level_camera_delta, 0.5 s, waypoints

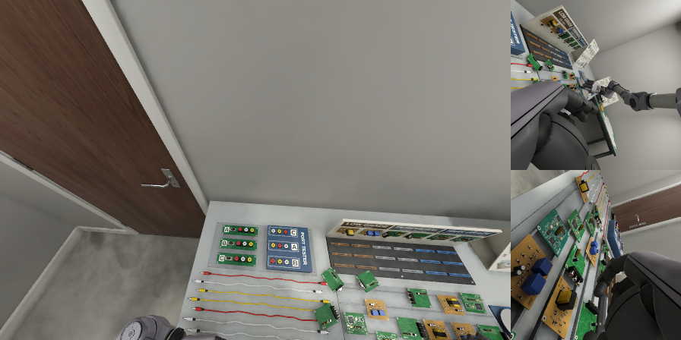R 665 758 -94, 3 82 57, -97 -12 22, 25, tips 15 19 108, 23 74 109, 5 43 75, -11 40 66, -27 38 60. L -75 583 -153, 59 -22 -78, -81 -19 -56, 96, tips 15 12 123, 26 -105 124, 5 -106 125, -16 -106 122, -40 -102 103. Base. Head 15 52. Camera 824, 0 79 62, 100 0 0

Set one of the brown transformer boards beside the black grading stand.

R500506500500500500501t500500500i500500500m500500500r500500500l500501500 L500506500t500500500 B500500500
